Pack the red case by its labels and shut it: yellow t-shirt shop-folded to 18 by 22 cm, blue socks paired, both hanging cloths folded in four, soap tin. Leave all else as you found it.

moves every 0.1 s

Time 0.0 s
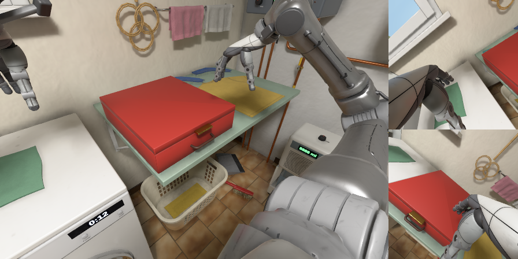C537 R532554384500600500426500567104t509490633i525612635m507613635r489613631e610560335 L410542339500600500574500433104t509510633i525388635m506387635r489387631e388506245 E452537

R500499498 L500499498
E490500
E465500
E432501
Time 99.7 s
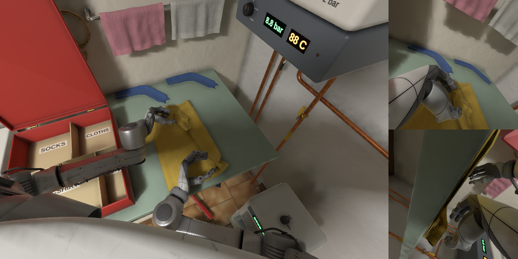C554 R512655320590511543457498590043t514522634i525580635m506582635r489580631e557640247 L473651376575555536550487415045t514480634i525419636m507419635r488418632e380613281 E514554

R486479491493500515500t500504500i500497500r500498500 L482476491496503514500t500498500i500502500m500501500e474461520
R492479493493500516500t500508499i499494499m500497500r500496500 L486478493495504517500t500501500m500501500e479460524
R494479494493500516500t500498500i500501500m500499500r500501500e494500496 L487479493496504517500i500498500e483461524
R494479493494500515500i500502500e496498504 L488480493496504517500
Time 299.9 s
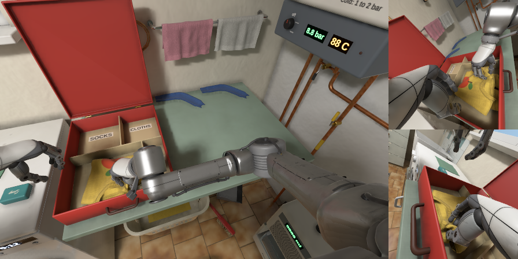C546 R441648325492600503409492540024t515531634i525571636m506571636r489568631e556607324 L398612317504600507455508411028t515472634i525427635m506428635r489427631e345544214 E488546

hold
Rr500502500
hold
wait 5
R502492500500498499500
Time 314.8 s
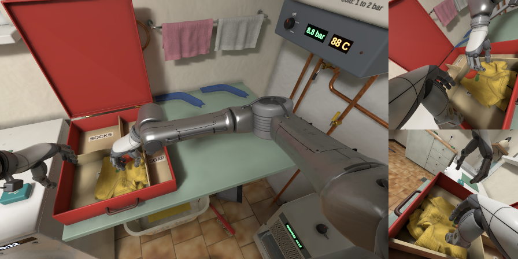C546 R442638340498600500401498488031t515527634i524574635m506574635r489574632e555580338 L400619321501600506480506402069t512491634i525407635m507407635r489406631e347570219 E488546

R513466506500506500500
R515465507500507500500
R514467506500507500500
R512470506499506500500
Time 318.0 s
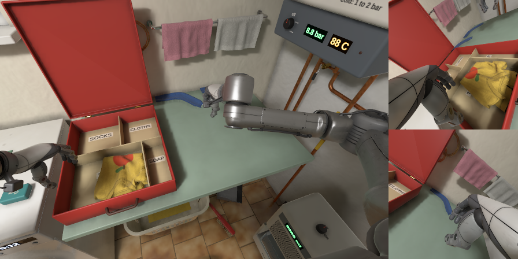C546 R518611386495598519476481595036t514525634i524577635m506577635r489577632e610579321 L400620321501600506480506402069t512491634i525407635m507407635r489406631e346570219 E488546

R517501509501512500500e499501500
R512501506501509500500e498501501
R507500503501505500500e499501501
hold
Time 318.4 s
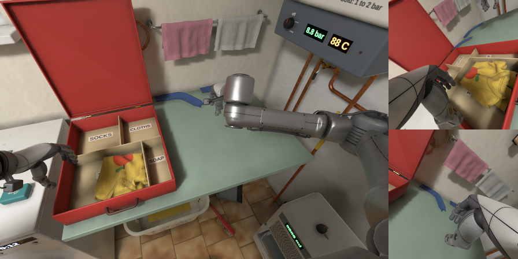C546 R523611388497598520487480597036t514525634i524577635m506577635r489577632e610580321 L400619321501600506480506402069t512491634i525407635m507407635r489406631e346570219 E488546

hold
hold
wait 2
B503498500
B511493498
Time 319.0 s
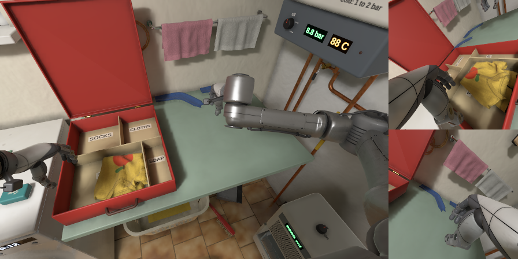C546 R523611389497598521487479597036t514525634i524577635m506577635r489577632e610580321 L400619322501600506480506402069t512491634i525407635m507407635r489406631e346570219 E488546

B523485494
B534478491
B542472490
B547468489
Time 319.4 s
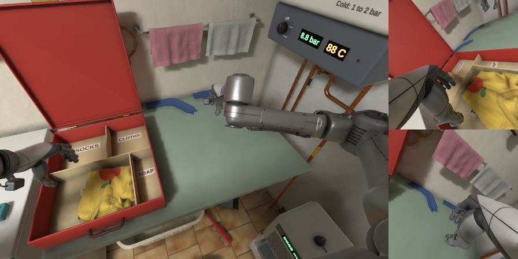C546 R523612389497598520487480597036t514525634i524577635m506577635r489577632e609580319 L400619322501600506480506402069t512491634i525407635m507407635r489406631e346571216 E488546

B549467488
B548469488
B543472490
B535477492
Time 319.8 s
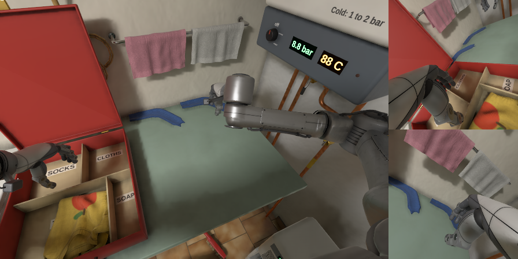C546 R522612388497598520487480597036t514525634i524577635m506577635r489577632e609580318 L400619321501600505480505402069t512491634i525407635m507407635r489406631e345570215 E488546

B525484494
B513491496
hold
hold
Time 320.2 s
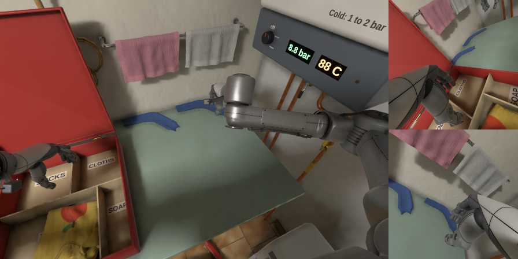C546 R522611387497598520487479597036t514525634i524577635m506577635r489577632e610580320 L400619320500600505480505402069t512491634i525407635m507407635r489406631e346570217 E488546

hold
hold
hold
hold
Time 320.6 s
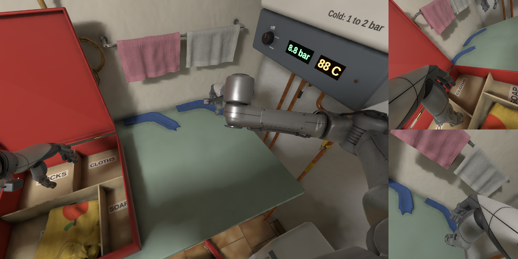C546 R522612388497598520487480597036t514525634i524577635m506577635r489577632e610580321 L400619321501600505480505402069t512491634i525407635m507407635r489406631e346570218 E488546

hold
hold
hold
hold
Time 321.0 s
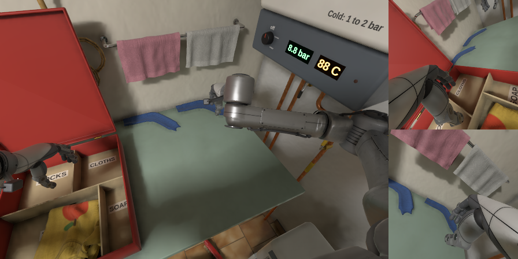C546 R523611388497598520487479597036t514525634i524577635m506577635r489577632e610580321 L400619321501600506480506402069t512491634i525407635m507407635r489406631e346570219 E488546

Re495512498
Re489529494
Re484541490
Re479544489
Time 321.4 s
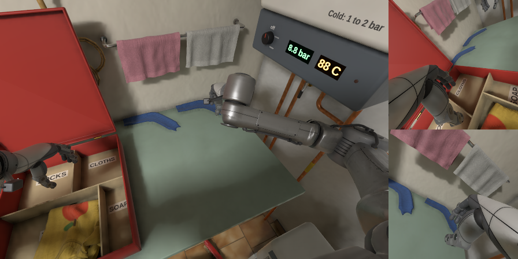C546 R522611388497598520487480597036t514525634i524577635m506577635r489577632e607590318 L400619321501600506480506402069t512491634i525407635m507407635r489406631e346570218 E488546

Re475544488
Re471542487
Re473534489
hold
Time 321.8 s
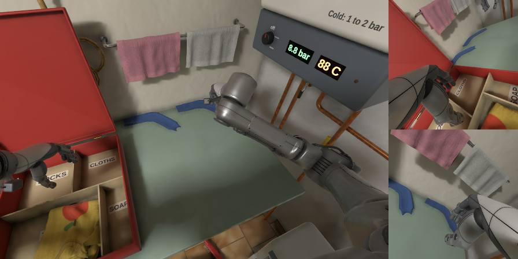C546 R523611388497598520487480597036t514525634i524577635m506577635r489577632e596607313 L400619321501600506480506402069t512491634i525407635m507407635r489406631e346570219 E488546

hold
hold
R485503505499493499500t499497500i500503500m500503500r500503500
R468508512498486499500t499493500i500507500m500507500r500507500
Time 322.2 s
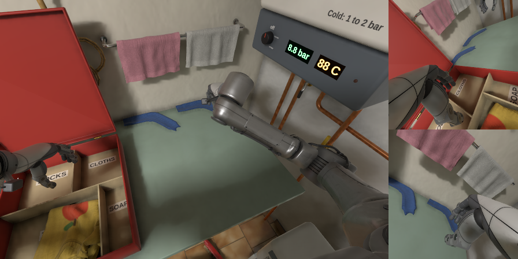C546 R518612390497598519480481596039t514523634i524578635m506578635r489579632e594607314 L400619321501600506480506402069t512491634i525407635m507407635r489406631e346570219 E488546

R461511515497483499500t498490500i500510500m500510500r500510500
R461513515497483499500t498489499i500511500m500511500r500511500
R462514515497483499500t498489499i500511500m500510500r500511500
R463515515498483500500t499493500m500507500
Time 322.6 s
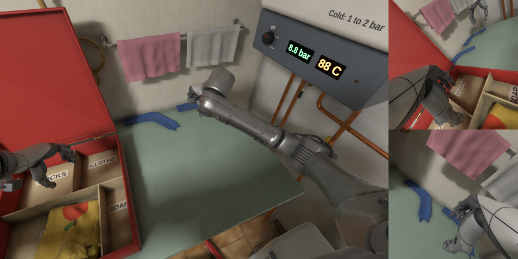C546 R501619397495599513457487589065t512511634i525592635m506591635r489592632e585604321 L400619321501600506480506402069t512491634i525407635m507407635r489406631e346570218 E488546

R464516516498483500500
R465518517497483499500
R465520518498485499500
R464522518498486499500
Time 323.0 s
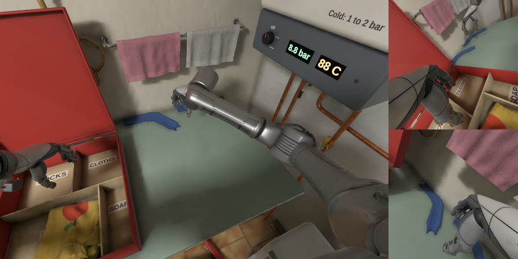C546 R486627404495600507437491577069t512508634i525594635m506594635r489594632e574600327 L400619321501600506480506402069t512491634i525407635m507407635r489406631e346570218 E488546

R465524518498487499500
R467526518498487499500
R469527517499488499500
R472525516499490499500
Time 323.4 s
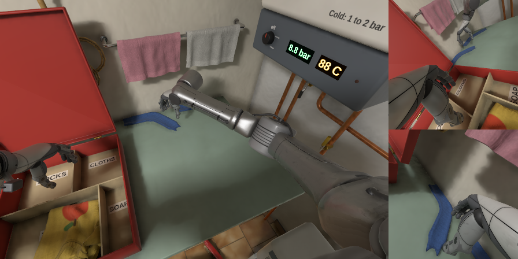C546 R472639412497600503423496564069t512508634i525594635m506594635r489594632e557594332 L400619321501600506480506402069t512491634i525407635m507407635r489406631e347570218 E488546

R478521513500492499500
R485515510500494499500
R493508505
hold
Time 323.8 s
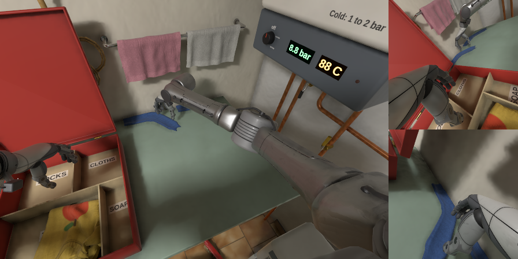C546 R466645416499600501419498558069t512508634i525594635m506594635r489594632e544589333 L400619321501600506480506402069t512491634i525407635m507407635r489406631e347570218 E488546

hold
hold
R500507497500499501500
R499516495
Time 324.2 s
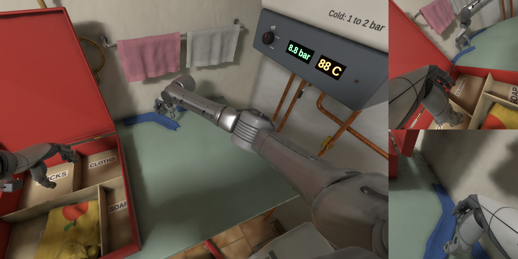C546 R466647416498600501418497558069t512508634i525594635m506594635r489594632e543590333 L400619321501600506480506402069t512491634i525407635m507407635r489406631e347570218 E488546

R499519494
R499517495
R500512496
R501507498
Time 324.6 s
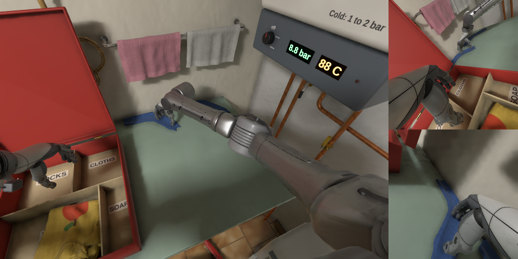C546 R465654414498600502418497558069t512508634i525594635m506594635r489594632e541593331 L400619321501600506480506402069t512491634i525407635m507407635r489406631e347570218 E488546

R501505499
R501504499
R501502498
R502502497
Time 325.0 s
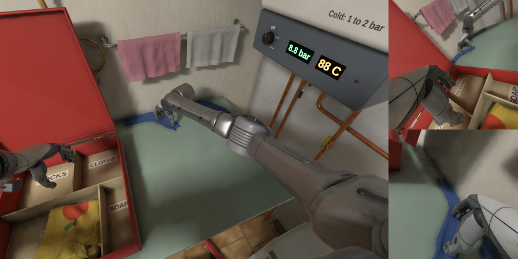C546 R465655415498600502418497558070t512508634i525594635m506594635r489594632e540593331 L400619321501600506480506402069t512491634i525407635m507407635r489406631e347570219 E488546

R506502492
R511502486
R515502483
R515502482
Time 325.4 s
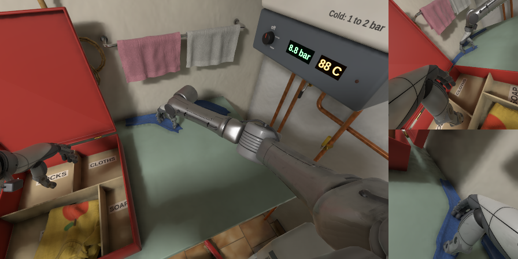C546 R469655410498600502418497558068t512510634i525594635m506594635r489594632e548597330 L400619321501600506480506402069t512491634i525407635m507407635r489406631e347570219 E488546

R514502482t500497499
R514502483
R514502483
R514502483t499497500
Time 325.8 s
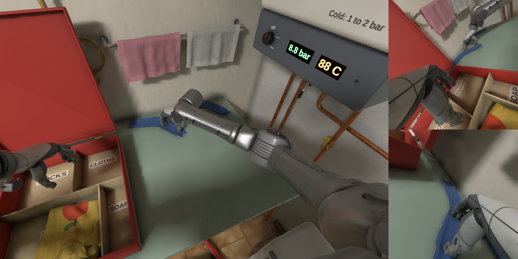C546 R474655403498600502418497558069t512509633i525594635m506594635r489594632e558603327 L400619321501600506480506402069t512491634i525407635m507407635r489406631e347570219 E488546

R514502483
R513502484e518506495
R509502489
Rt500498501
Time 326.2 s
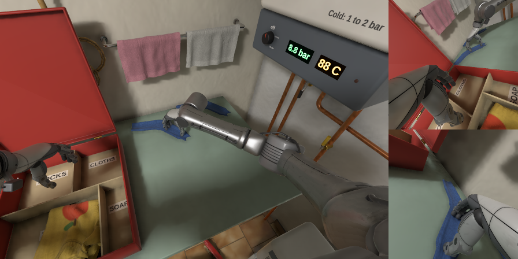C546 R477655398498600502418497558070t512508633i525594635m506594635r489594632e565605325 L400619321501600506480506402069t512491634i525407635m507407635r489406631e346570219 E488546

hold
hold
hold
R510502490
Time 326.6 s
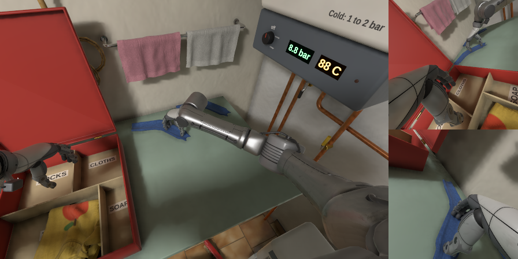C546 R478655398498600502418498558070t512508634i525594635m506594635r489594632e565605325 L400619321501600506480506402069t512491634i525407635m507407635r489406631e347570219 E488546

R518502482
R523502478
R522502478
R521502478
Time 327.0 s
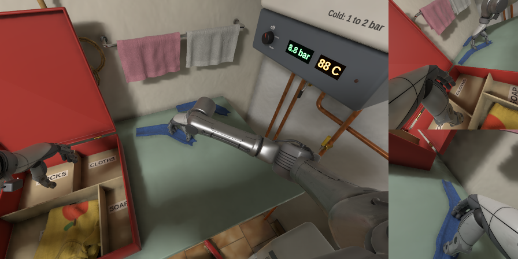C546 R486655389498600502418497558070t512508634i525594635m506594635r489594632e575609320 L400619321501600506480506402069t512491634i525407635m507407635r489406631e346570219 E488546

R521503478
R522503478
R522503478
R522503479
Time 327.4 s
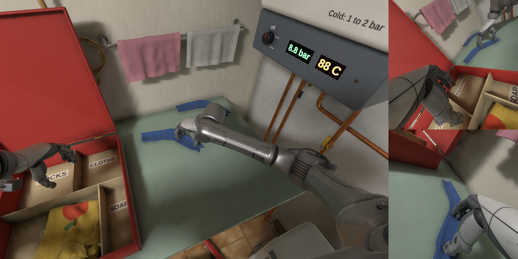C546 R494655380498600502418497558070t512508634i525594635m506594635r489594632e586612315 L400619321501600506480506402069t512491634i525407635m507407635r489406631e347570219 E488546

R522503478
R522503478
R522503478
R521503478
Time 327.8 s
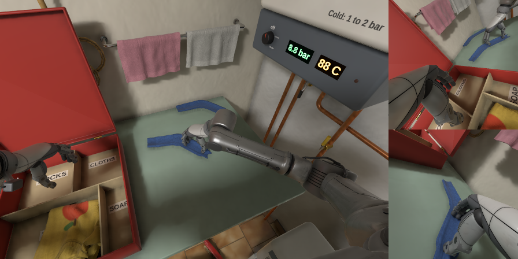C546 R502655372498600502418497558070t512508634i525594635m506594635r489594632e595613308 L400619321501600506480506402069t512491634i525407635m507407635r489406631e346570219 E488546

R521503478t500498499
R522503478
R522503478
R522502478
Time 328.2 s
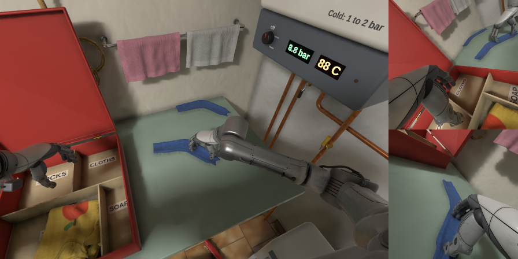C546 R510655363498600502418497558070t512508633i525594635m506594635r489594632e604613301 L400619321501600506480506402069t512491634i525407635m507407635r489406631e346570219 E488546

R522502478
R521502478
R520502479t500498501
R513502486
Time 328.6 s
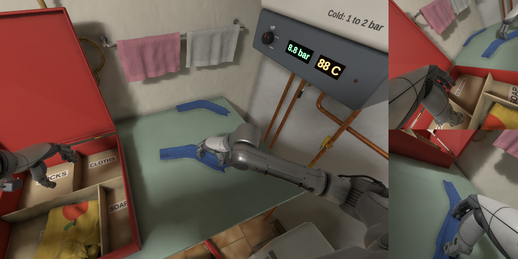C546 R518655355498600502418497558070t512508634i525594635m506594635r489594632e613613293 L400619321501600506480506402069t512491634i525407635m507407635r489406631e346570219 E488546

hold
hold
hold
R502484503500501501500t500502500i500496500m500497500r500497500
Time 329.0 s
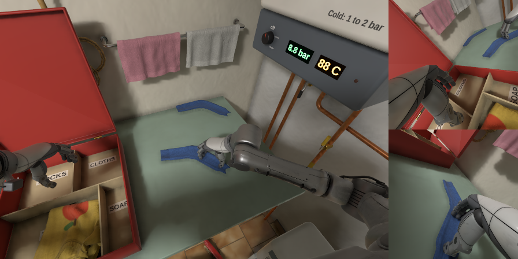C546 R519655354498600501419498558070t512508634i525594635m506594635r489594632e614612292 L400619322501600506480506402069t512491634i525407635m507407635r489406631e346570219 E488546

R502468510501502501500t501506500i500492500m500493500r500493500
R505470524501504502500t502510500i500490500m500490500r500490500
R510482537501505502500t502511500i500489500m500489500r500489500
R513490544501505501500t502510500i500490500m500489500r500489500
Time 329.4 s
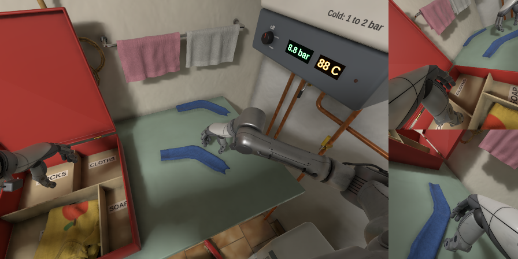C546 R521644367496600503422495563048t513518634i525582635m506582635r489583632e614607298 L400619321501600506480506402069t512491634i525407635m507407635r489406631e346570219 E488546

R513494545501504501500t501509500i500495500m500495500r500495500
R514496545501504501500t500503500i500496500m500496500r500496500
R514496545502504501500t500503500
R514497544502504501500t500505499i500496500m500497500
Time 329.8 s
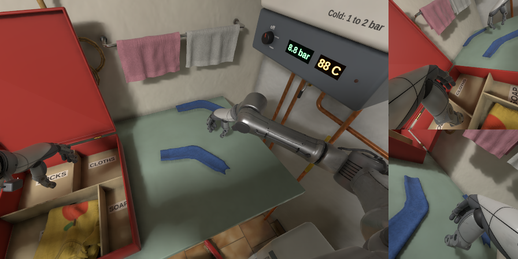C546 R527643387495600504426494567037t514524634i525577635m506577635r489578632e611602306 L400619321501600506480506402069t512491634i525407635m507407635r489406631e346570219 E488546

R513498544501504501500t500501500i501500500m500499500
R513499545500503500500i500501500
R512500545500502499500m500501500
R512502545500502499500
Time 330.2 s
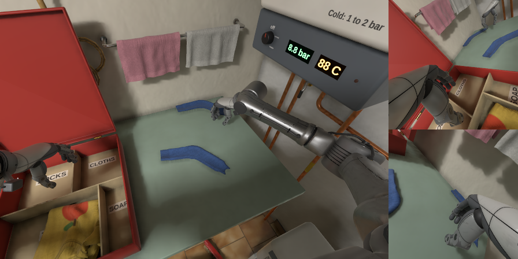C546 R533643406495600503429495570036t514525634i525577635m506576635r489577632e605597315 L400619321501600506480506402069t512491634i525407635m507407635r489406631e346570219 E488546

R513503545500502499500
R513504545501502499500
R512505544501503498500
R511507542
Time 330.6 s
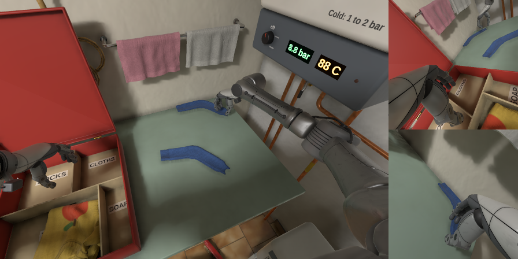C546 R538646426497600502431496572037t514524634i525577635m506577635r489577632e593592325 L400619321501600506480506402069t512491634i525407635m507407635r489406631e346570218 E488546

R511507539500502499500
R509506532
R506504523500501499500
R504502511
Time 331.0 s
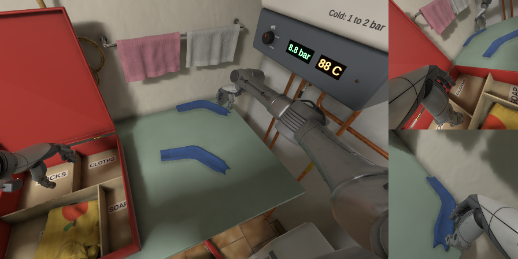C546 R542648438497600501432497573037t514524634i525577635m506577635r489577632e575584335 L400619321501600506480506402069t512491634i525407635m507407635r489406631e346570218 E488546

hold
hold
hold
hold
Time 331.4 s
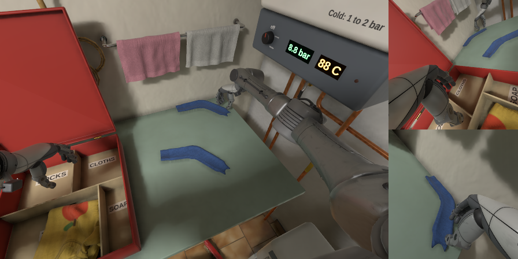C546 R542648439497600502432497573037t514524634i525577635m506577635r489577632e573583336 L400619321501600506480506402069t512491634i525407635m507407635r489406631e346570218 E488546

hold
R499499497
hold
hold
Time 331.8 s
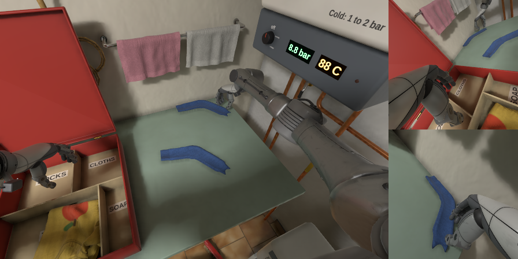C546 R542649439498600502432497573037t514524634i525577635m506577635r489577632e573583336 L400619321501600506480506402069t512491634i525407635m507407635r489406631e346570218 E488546

hold
R501503496t501503500i500497500m500497500r500497500
R500508494501501499500t500504500i500498500m500499500
R500510493t501511498i500495499m500497499
R501509493t500501500i500499500m500499500
